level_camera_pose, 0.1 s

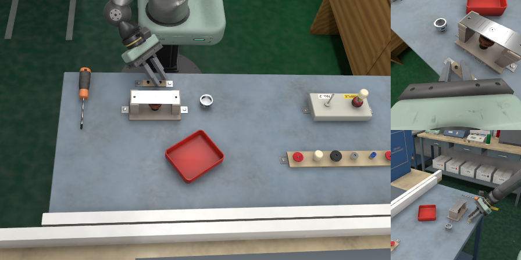R 1 1043 814, 57 65 -50, -66 0 -75, 22. Base. Camera 1067, 9 85 52, 99 -10 0
R500761454557565450434500425022 B500500500

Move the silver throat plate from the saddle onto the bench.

R500757453557566451435500424022
